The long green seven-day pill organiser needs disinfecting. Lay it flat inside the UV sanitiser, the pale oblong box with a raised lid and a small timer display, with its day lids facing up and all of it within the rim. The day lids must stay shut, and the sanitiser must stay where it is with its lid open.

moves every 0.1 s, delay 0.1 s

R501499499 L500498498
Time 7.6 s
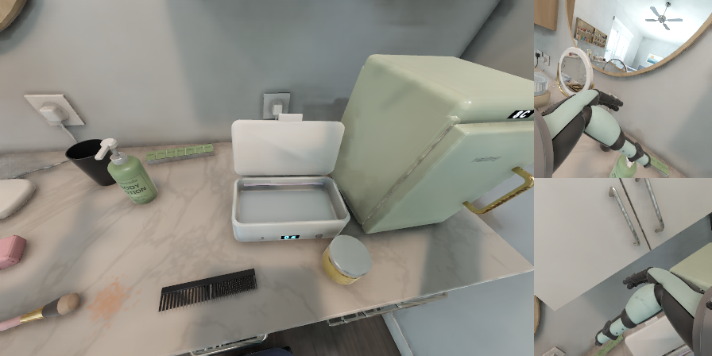C546 R514487309413527542545506589081t513490603i518589604m503590605e605510279 L423521297542540582588504453081t513510603i518411604m503411605e371532208

Le500503504
Le498510510
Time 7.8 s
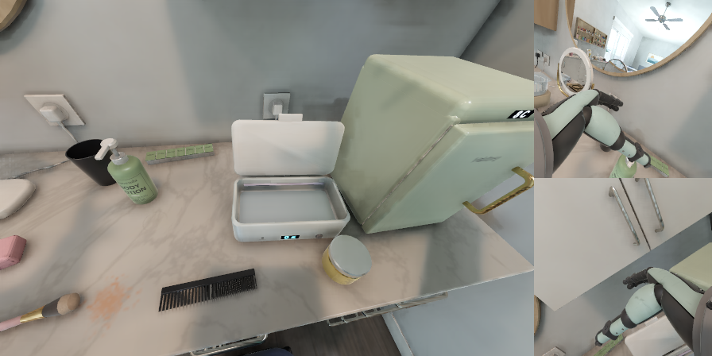C546 R515487309413527542545506589081t513490603i518589604m503590605e605510279 L423521297542540582588504453081t513510603i518411604m503411605e371532208

Le497516515
Le498518518
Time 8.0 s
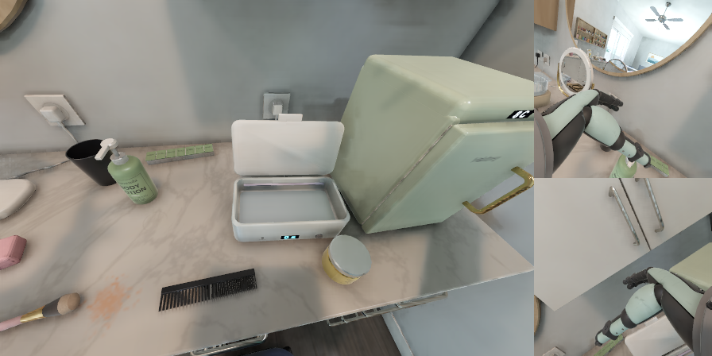C546 R515487309413527542545506589081t513490603i518589604m503590605e605510280 L423521297542540582588504453081t513510603i518411604m503411605e370535211

L502499503499501502500t500495501i500505501m500506500e499511516
L503499508497502504500t500489501i500511501m500511500e503493509
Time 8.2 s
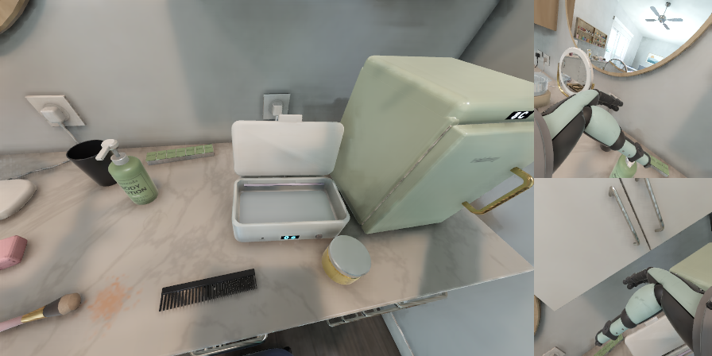C546 R514487309413527542545506589081t513490603i518589604m503590605e605510280 L423521297542540581588504452081t513510603i518411604m503411605e370539214

L504498514495502507500t500492501i500512501m500512500e505481509
R501498498 L505497520493503510500t500495500i500505500m500505500
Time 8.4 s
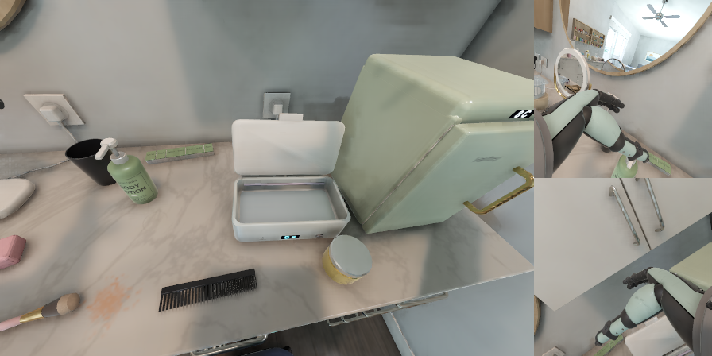C547 R515487309413528542545506589081t513490603i518589604m503590605e605509279 L424521300542544579587506451072t513503605i518419606m503418605e371537216

L506497524491504512500t500496500i500503500m500504500
L507499527490505513500t500496500m500501500
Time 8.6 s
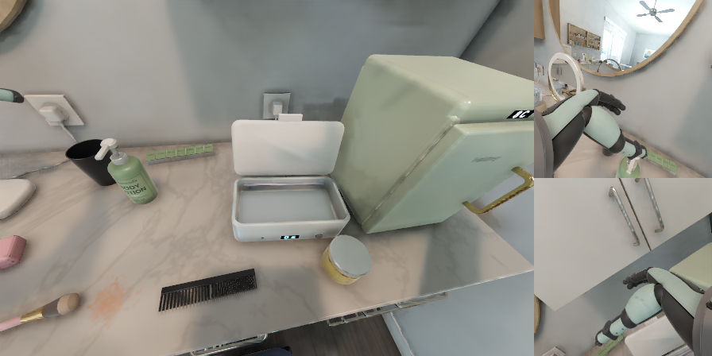C546 R514487309413527542545506589081t513490603i518589604m503590605e605510280 L424521305539553575585510448066t513501605i518423606m503422605e371533220

L509500530490506513500t500484500i500510500m500506499
L510501530489506514500t500498500i500501500m500501500
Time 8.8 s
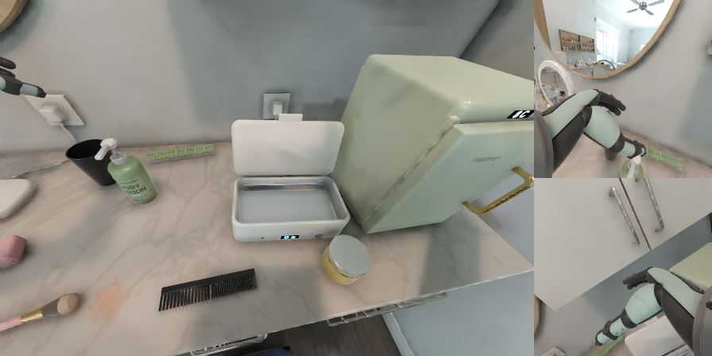C546 R514487309414527542545506589081t513490603i518589604m503590605e605510279 L426522311537563569581514444062t513498605i518424606m503423605e374534230

L510502528489505514500t500486500i500508500m500506500
L510503528490505514500t500506500i500496500m500499501
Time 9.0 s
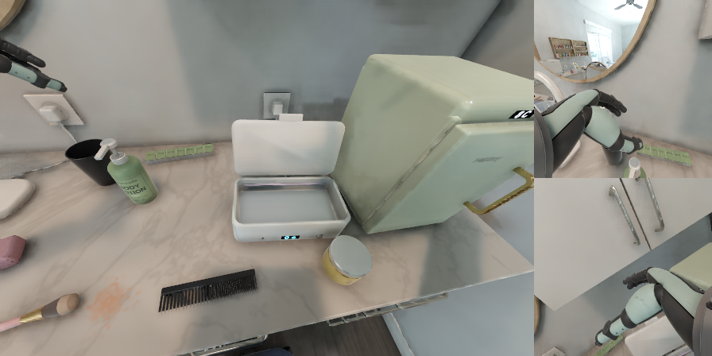C547 R514487309414528542545506589081t513490603i518589604m503590605e605509279 L428523318532572561577517439053t513492605i518428606m504425605e377534239

L510505528490505514500m500499500
L509507528490505514500
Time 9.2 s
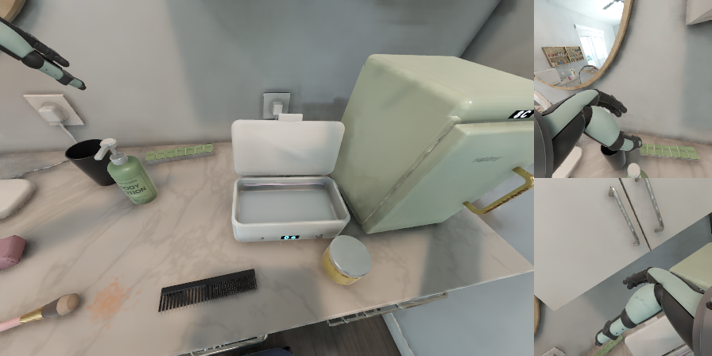C546 R515487309414527542545506589081t513490603i518589604m503590605e605509279 L430524324526580553572520434051t513491605i518428606m504426605e381533248

L509508528490505514500
L509509527490505514500
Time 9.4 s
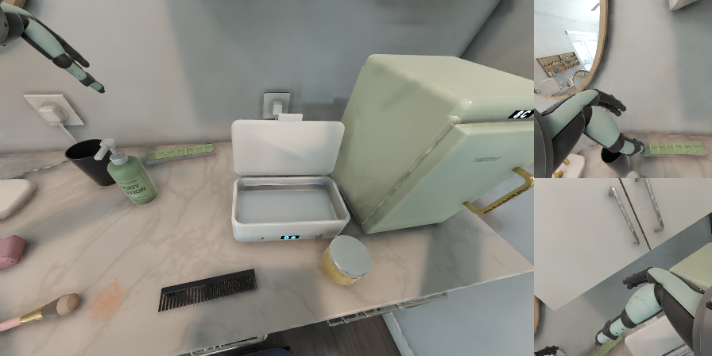C546 R514487309414527542545506589081t513490603i518589604m503590605e605509279 L432527330519587545567522430059t513496605i518425606m504425605e386533254

L509511526490505514500
L509513525491505513500
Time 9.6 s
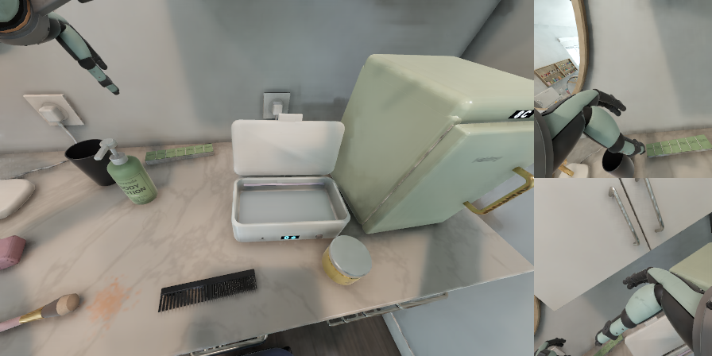C547 R514487308413527542545506589081t513490603i518589604m503590605e605509279 L433529336511592537562523425060t513497605i518425606m503425605e392532260

L509516524490505513500
L508518522490505514500
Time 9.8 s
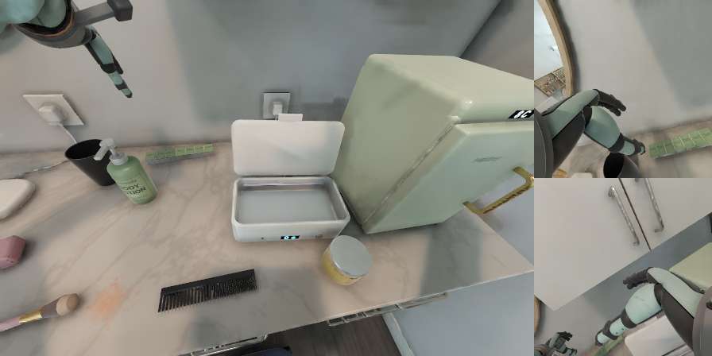C547 R515487308413527542545506589081t513490603i518589604m503590605e605509279 L435533342503596529557523421060t513497605i518425606m503425605e397533266

L508520521490505514500
L507521519490505514500
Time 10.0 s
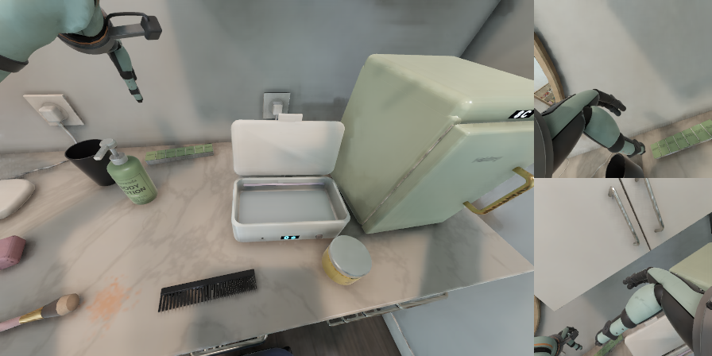C547 R515487308413527542545506589081t513490603i518589604m503590605e605509279 L437537347493598521551522417060t513497605i518425606m503425605e402533270

L507523517490505514500
L506525515490505513500
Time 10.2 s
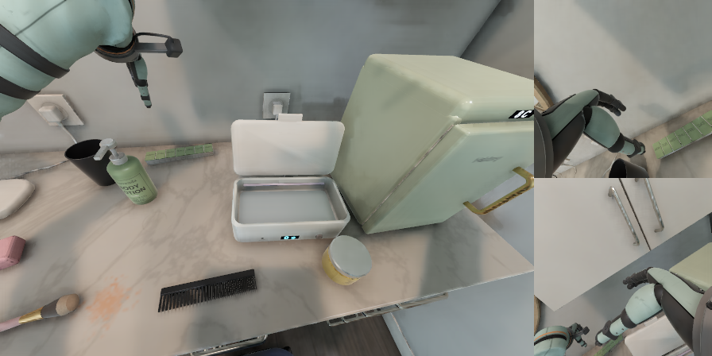C547 R515487308413527542545506589081t513490603i518589604m503590605e605509279 L438542351483598513545520413060t513497605i518425606m503425605e408534274

L505527513490505513500
L504529511490506514500
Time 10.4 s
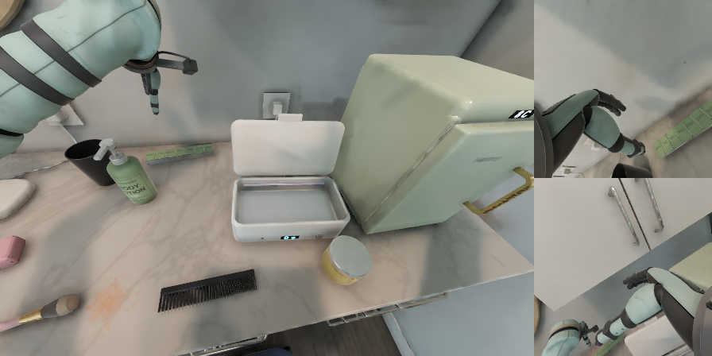C547 R515487308413527542545506589081t513490603i518589604m503590605e605509279 L439548354473596506540517410060t513497605i518425606m503425605e413535277

L503529508491505513500
L502528506493504510500
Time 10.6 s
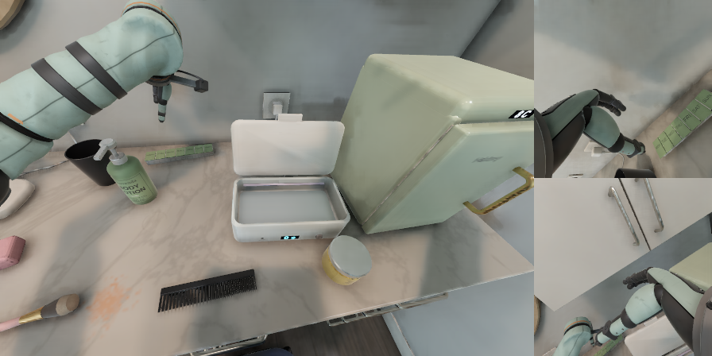C547 R515487308413527542545506589081t513490603i518589604m503590605e605509279 L440555357463593500534514407060t513497605i518425606m503425605e417538279

L502526503495503506500
L501523501498501503500
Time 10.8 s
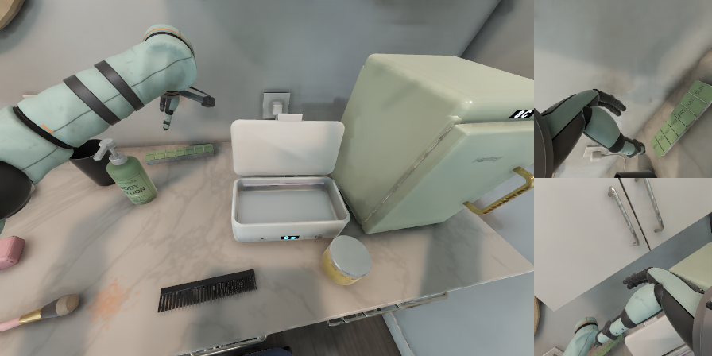C547 R515487308413527542545506589081t513490603i518589604m503590605e605509279 L440561358457590496531511406060t513497605i518425606m503425605e420540280

L500515499
L499506498
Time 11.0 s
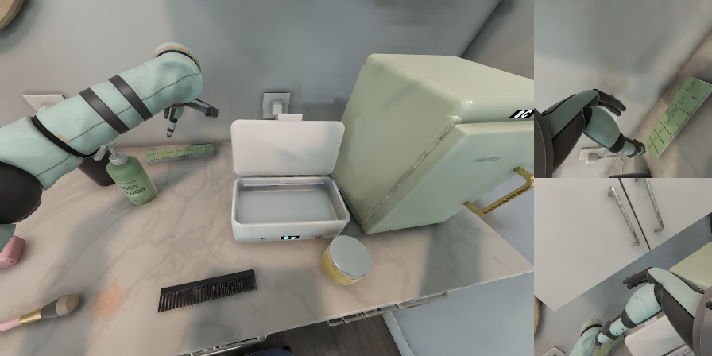C547 R515487308413527542545506589081t513490603i518589604m503590605e605509279 L440566358455589495530510405060t513497605i518425606m503425605e421543280

hold
hold
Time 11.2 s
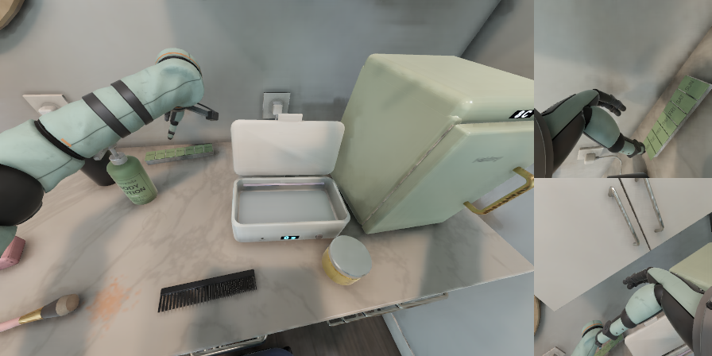C547 R515487308413527542545506589081t513490603i518589604m503590605e605509279 L440567358455589495530511405060t513497605i518425606m503425605e421544280

L500498499
hold
hold
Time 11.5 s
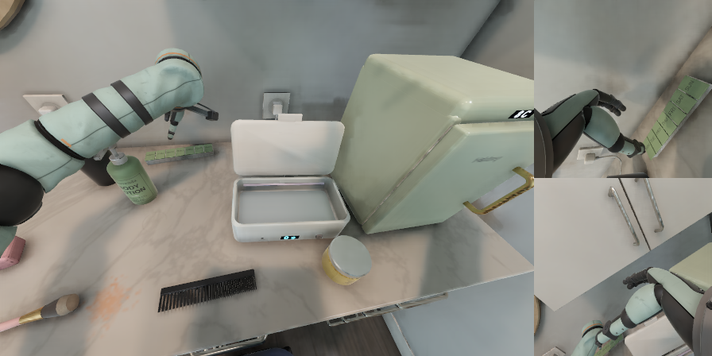C547 R515487308413527542545506589081t513490603i518589604m503590605e605509279 L440567359455589495530510405060t513497605i518425606m503425605e421544280

hold
hold
L499497496
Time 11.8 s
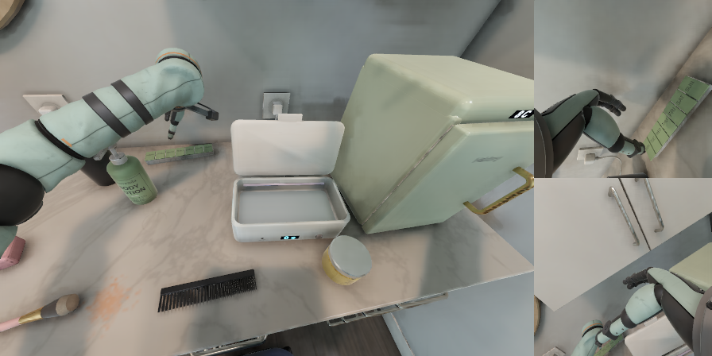C547 R515487308413527542545506589081t513490603i518589604m503590605e605509279 L440567359455589495530510405060t513497605i518425606m503425605e421544280

hold
hold
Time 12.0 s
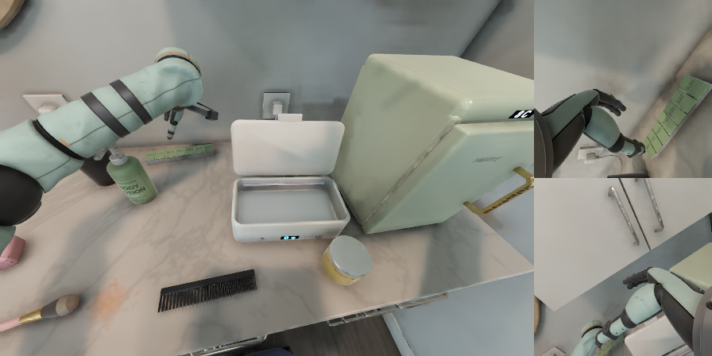C547 R515487308413527542545506589081t513490603i518589604m503590605e605509279 L440566358455589496530511405060t513497605i518425606m503425605e421544280

hold
hold
L500498498e499485499
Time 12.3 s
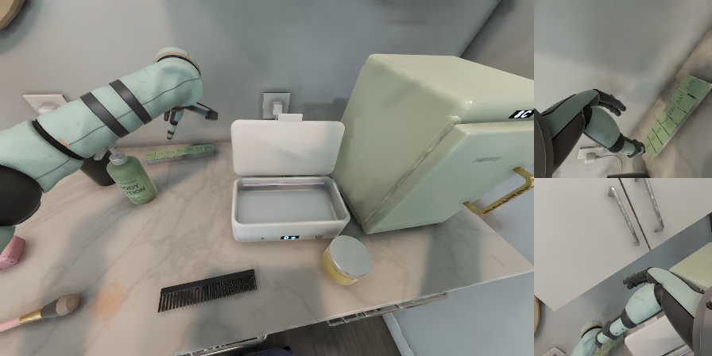C547 R515487308413527542545506589081t513490603i518589604m503590605e605509279 L440566358455589496530510405060t513497605i518425606m503425605e421544280

Le498472498
Le500470497
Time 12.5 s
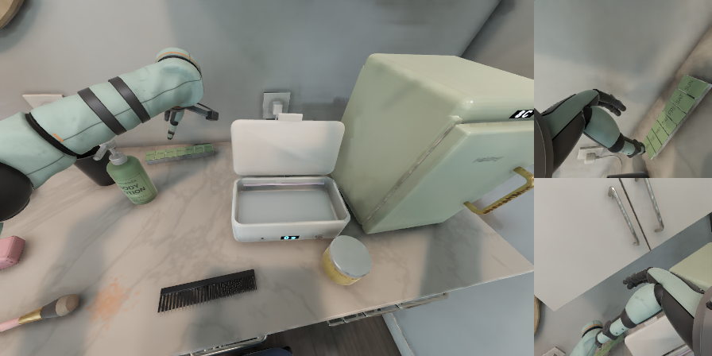C547 R515487308413527542545506589081t513490603i518589604m503590605e605509279 L440566358455589496530511405060t513497605i518425606m503425605e420541280

Le504470497
Le507471497
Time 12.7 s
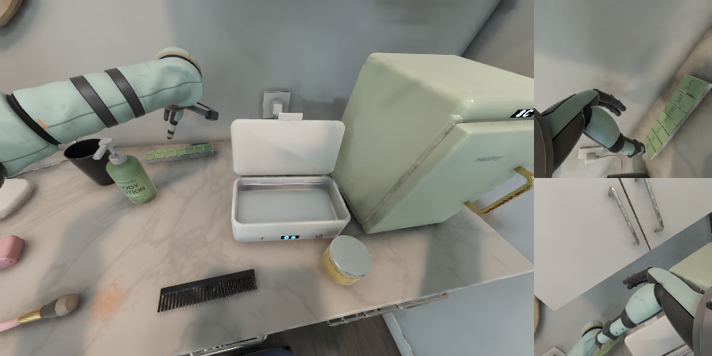C547 R515487308413527542545506589081t513490603i518589604m503590605e605509279 L440566358455589496530511405060t513497605i518425606m503425605e420534279

Le508474496
L500498499e512475497
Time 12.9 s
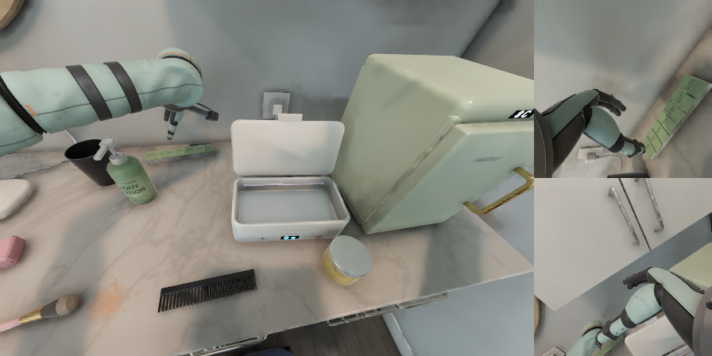C547 R515487308413527542545506589081t513490603i518589604m503590605e605509279 L440567358455589496530511405060t513497605i518425606m503425605e420527278

Le514475496
Le515477496
